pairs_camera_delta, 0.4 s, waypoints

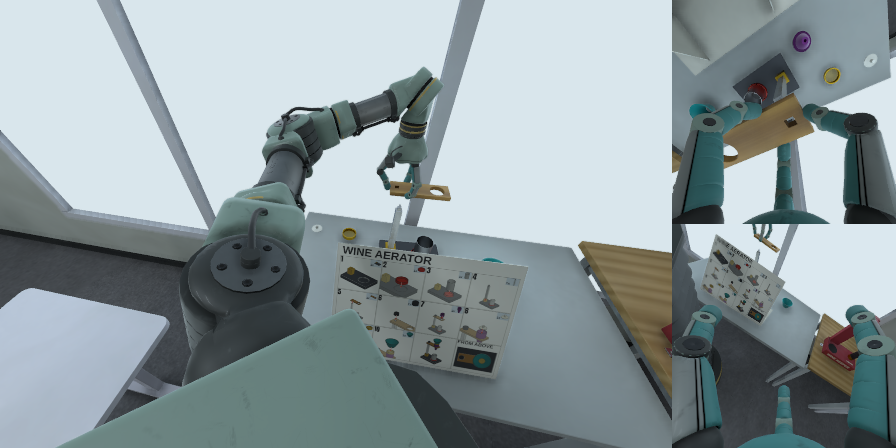R 434 313 34, -2 -33 94, 100 4 3, 142, tips 0 -82 147, 71 41 147, -71 41 147. L 175 -102 705, 0 72 69, -99 -10 11, 55, tips 0 32 146, 31 -19 146, -32 -19 146. Base. Head 63 44. Camera 688, 0 -72 -70

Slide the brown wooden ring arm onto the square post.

R: position x=+0 y=+0 z=+0 | L: position x=+19 y=+31 z=+28 rotation rx=-0.1 ry=-1.4 rz=-1.9 grip=-15 thumb thumb_x=+0 thumb_y=-11 thumb_z=-3 index index_x=-22 index_y=+8 index_z=-7 middle middle_x=+22 middle_y=+8 middle_z=-7 | base forward=+0 left=+0 turn_left=+0.0
